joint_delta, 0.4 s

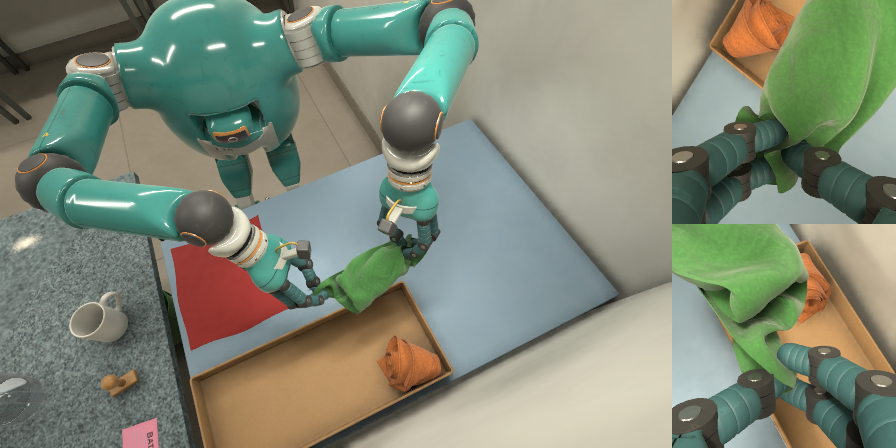R joints 123 34 -73 69 -85 63 -102, 636 114 259, 34 47 -81, 93 -31 20, 0, tips 0 -3 146, 12 4 147, -12 3 148. L joints 129 75 -83 85 -81 88 -99, 605 283 292, 28 1 -96, -70 -68 -21, 0, tips 0 7 144, 12 -6 147, -12 -8 145. Torso joints 403. Base. Camera 804 137 833, -44 7 -89, 25 97 -5

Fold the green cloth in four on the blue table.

R552449506407535585437500t500521488i500485492m500481490 L488536509519502498403500t500487494i500514494m500508497 B500500500
